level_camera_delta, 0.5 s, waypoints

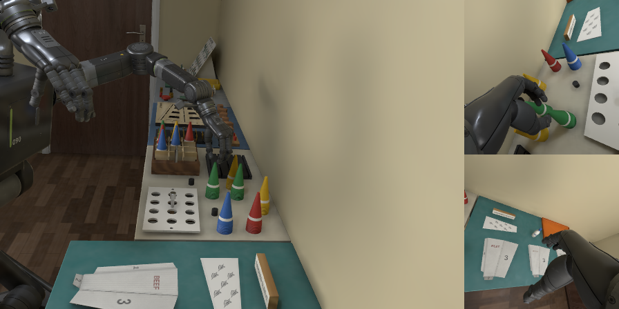R -290 246 760, 0 100 0, 95 0 -32, 96, tips 15 -12 123, 21 106 124, 4 106 125, -13 107 122, -28 104 102. L 1 536 1282, 4 100 -3, -77 5 64, 25, tips 15 -27 124, 23 -67 125, 6 -67 125, -10 -40 66, -21 -39 60. Base. Camera 680, 4 38 93, 99 -10 0

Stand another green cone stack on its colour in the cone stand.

R500500500 L499541501500500500499t500499500r500500500l500500500 B500500500
